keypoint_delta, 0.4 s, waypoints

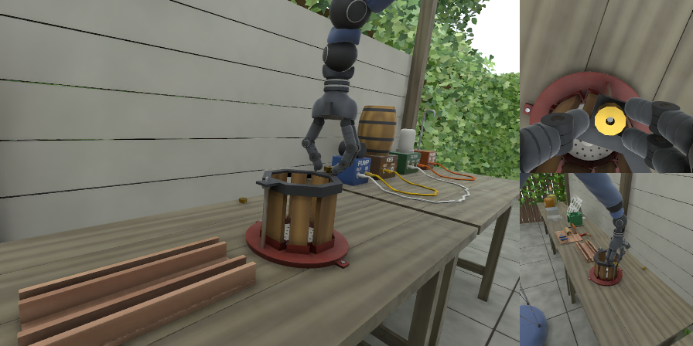R 183 111 693, 1 100 0, 83 0 -56, 31, tips 0 -27 176, 15 26 178, -15 26 178. Base. Camera 297, 1 20 98, 100 -6 0

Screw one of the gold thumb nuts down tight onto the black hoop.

R501500498488499459512499539t500500500i500500500m500500500 B500500500
